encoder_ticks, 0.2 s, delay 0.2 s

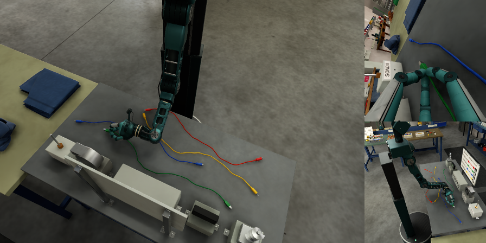R joints 6 12 61 -98 -92 -73, 399 -270 35, -8 -84 -53, 5 53 -85, 1, tips 0 -5 152, 9 5 153, -9 5 152. Torso joints 750. Base. Camera 927 137 1032, -55 -5 -83, -17 98 5
2119,2183,2744,936,1006,1216,1,0,-5,152,9,5,153,-9,5,152,750,0,0,2048

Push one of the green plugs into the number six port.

2117,2180,2751,931,1006,1207,0,0,-1,149,0,0,147,-1,1,148,750,0,0,2048
